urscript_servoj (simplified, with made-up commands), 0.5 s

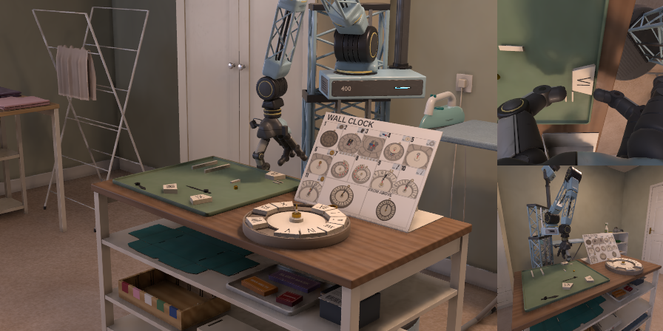R joints 31 45 -24 137 79 17 103, 308 -328 51, -2 3 -100, -64 77 4, 44, tips 0 -35 158, 30 124 157, 0 33 160, -30 123 159. Torso joints 622. Base. Camera 2711 -592 708, -96 7 -26, 7 100 0
servoj([0.5467, 0.7790, -0.4109, 2.3845, 1.3735, 0.2986, 1.8007])
rq_move(181)
set_thumb([0.000, -0.035, 0.158])
set_index([0.030, 0.124, 0.157])
set_middle([0.000, 0.033, 0.160])
set_ring([-0.030, 0.123, 0.159])
set_torso([0.622])
set_base([0.000, 0.000, 0.0000])

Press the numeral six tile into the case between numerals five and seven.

servoj([0.5918, 0.7867, -0.3752, 2.3900, 1.4104, 0.2715, 1.7413])
set_thumb([0.000, -0.035, 0.157])
set_middle([0.000, 0.032, 0.159])
set_ring([-0.030, 0.125, 0.156])
set_base([0.000, 0.000, -0.0002])
